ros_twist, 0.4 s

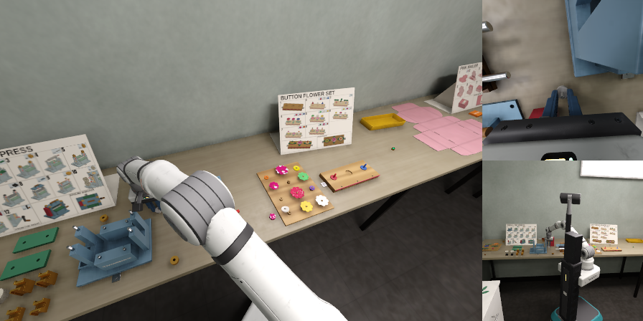R 80 693 28, 0 -1 -100, -80 60 0, 17. Base. Head 38 45. Camera -12 200 675, 55 43 -71, 61 -79 0

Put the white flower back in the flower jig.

twist: {linear: {x: 0.000, y: 0.000, z: -0.001}, angular: {x: 0.00, y: 0.00, z: 0.00}}
gripper: {position: 0.000}
cmd_vel: {linear: {x: 0.000, y: 0.000}, angular: {z: 0.000}}
head: {pan: 0.00, tilt: 0.00}
